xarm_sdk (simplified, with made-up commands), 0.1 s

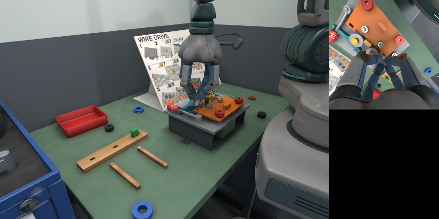R 370 36 143, 1 1 -100, 15 99 1, 17, tips 0 -19 156, 14 0 156, 0 17 156, -11 0 157. Base. Camera 133 524 364, 52 -72 -45, -82 -58 -1
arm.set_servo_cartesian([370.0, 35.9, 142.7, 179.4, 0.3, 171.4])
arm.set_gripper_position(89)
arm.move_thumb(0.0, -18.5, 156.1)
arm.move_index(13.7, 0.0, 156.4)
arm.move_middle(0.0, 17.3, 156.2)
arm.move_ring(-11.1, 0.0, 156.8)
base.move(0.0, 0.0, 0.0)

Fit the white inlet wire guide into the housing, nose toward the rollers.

arm.set_servo_cartesian([368.9, 32.5, 142.7, 179.8, 0.0, 171.4])
arm.set_gripper_position(11)
arm.move_thumb(0.0, -11.4, 152.9)
arm.move_index(1.3, 0.0, 150.1)
arm.move_middle(0.0, 5.1, 150.0)
arm.move_ring(3.5, 0.0, 148.9)
